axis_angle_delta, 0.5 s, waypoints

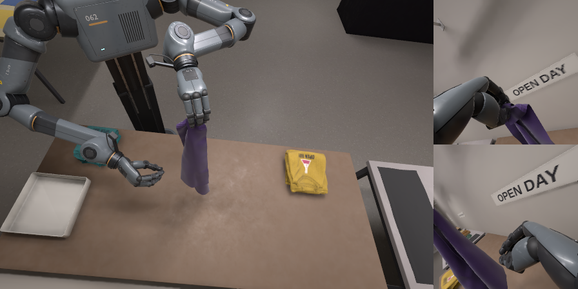R 590 -79 384, 19 88 -44, 98 -21 1, 0, tips 16 40 123, 24 54 125, 6 54 124, -13 54 121. L 605 58 626, 51 -11 -85, -84 15 -52, 0, tips 17 -45 120, 25 -59 124, 6 -58 123, -13 -54 121. Base. Camera 908 -82 1085, -39 30 -87, 50 86 7

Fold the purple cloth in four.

right position: -0.2 -1.9 -1.4; rotation: 0.22 0.00 0.97 5.9; gripper: 0.9; thumb: 0.0 -0.6 0.0; index: 0.0 0.6 0.0; middle: 0.0 0.7 0.0; ring: 0.0 0.6 0.0
left position: -2.2 0.3 0.0; rotation: 0.03 0.04 -1.00 14.7; thumb: 0.4 -1.7 -0.8; index: -0.1 1.4 -0.6; middle: 0.0 0.6 -0.3; ring: 0.0 0.0 0.0
base: 0.0 0.0 0.0
